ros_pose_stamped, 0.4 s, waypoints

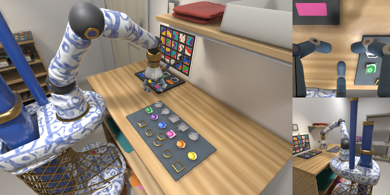R 469 -114 54, 0 2 -100, -50 -87 -2, 39, tips 0 -27 133, 24 13 133, -24 14 133. Base. Camera 65 -678 556, 42 66 -63, 84 -55 -2
pose: {position: {x: 0.4687, y: -0.1137, z: 0.0537}, orientation: {x: -0.966, y: 0.259, z: 0.000, w: 0.008}}
gripper: {position: 0.0391}
thumb: {thumb_x: 0.0000, thumb_y: -0.0273, thumb_z: 0.1329}
index: {index_x: 0.0240, index_y: 0.0135, index_z: 0.1327}
middle: {middle_x: -0.0240, middle_y: 0.0141, middle_z: 0.1332}
base: {forward: 0.0000, left: 0.0000, turn_left: 0.000}

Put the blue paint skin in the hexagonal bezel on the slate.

pose: {position: {x: 0.4005, y: -0.2632, z: 0.0533}, orientation: {x: -0.966, y: 0.258, z: -0.001, w: 0.003}}
gripper: {position: 0.0380}
thumb: {thumb_x: 0.0000, thumb_y: -0.0271, thumb_z: 0.1329}
index: {index_x: 0.0233, index_y: 0.0137, index_z: 0.1330}
middle: {middle_x: -0.0241, middle_y: 0.0142, middle_z: 0.1333}
base: {forward: 0.0000, left: -0.0001, turn_left: 0.000}
